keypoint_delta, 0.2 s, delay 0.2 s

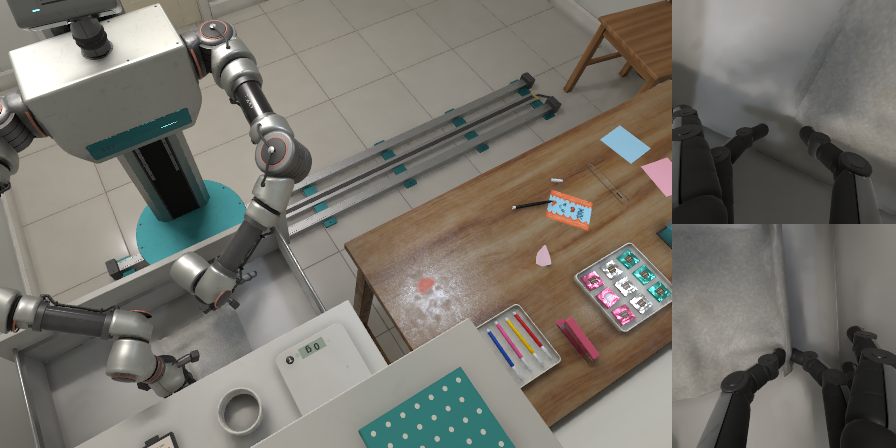R -349 1208 222, 31 95 -2, 45 -16 -88, 0, tips 0 -5 146, 23 77 145, 0 11 148, -23 78 145. L -297 1215 452, 10 99 11, -64 15 -75, 35, tips 0 27 145, 23 -98 133, 0 -26 147, -23 -102 129. Base. Camera 1857, 1 87 49, 100 -1 0

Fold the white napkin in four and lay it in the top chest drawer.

R500500500t500520489i500500500m500469483r500499500 L493513501503500504497501497t500500500i500495495m500500500r500500500
